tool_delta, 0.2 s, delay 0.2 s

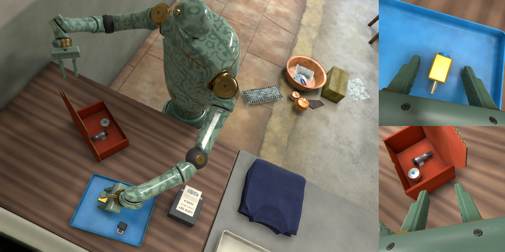R -356 1024 778, 21 66 -72, -96 1 -27, 39. L -156 1204 282, -61 78 14, 22 0 98, 63. Base. Camera 1226, 15 86 48, 98 -18 0

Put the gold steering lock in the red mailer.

R500500500 L500500500500500500463 B500500500
